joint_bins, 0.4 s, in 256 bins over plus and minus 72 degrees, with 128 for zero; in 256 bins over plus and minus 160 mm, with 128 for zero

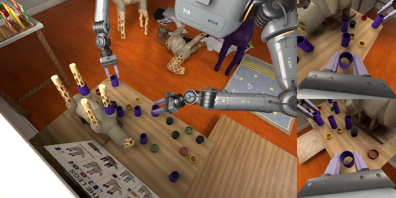R joints 69 81 -118 108 -6 15 -130, 398 -306 84, 37 65 -66, 87 -50 0, 43. L joints 51 47 -98 114 -9 -24 -120, 407 22 82, 38 -66 -65, -86 -50 1, 43. Torso joints 386. Base. Camera 810 251 838, -46 -32 -83, -62 79 3

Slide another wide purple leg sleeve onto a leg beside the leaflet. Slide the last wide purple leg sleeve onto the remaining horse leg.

152 129 129 136 108 127 139 111 144 125 138 130 103 132 148 109 127 128 128 128
